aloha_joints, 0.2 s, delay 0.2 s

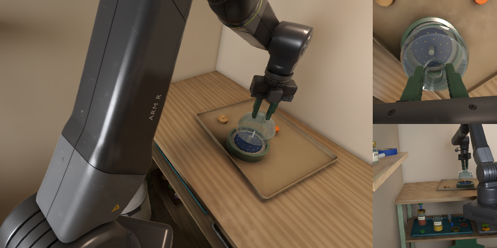R joints 31 40 74 0 65 -31, 495 -341 159, 0 -1 -100, -1 -100 1, 31. Torso joints 480. Base. Camera 4 -162 520, 74 9 -67, 16 -99 5
[0.545, 0.706, 1.300, -0.006, 1.132, -0.535, 0.29, 0.480, 0.000, 0.000, 0.000]

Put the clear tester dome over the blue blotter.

[0.535, 0.708, 1.320, -0.003, 1.112, -0.527, 0.26, 0.480, 0.000, 0.000, 0.000]
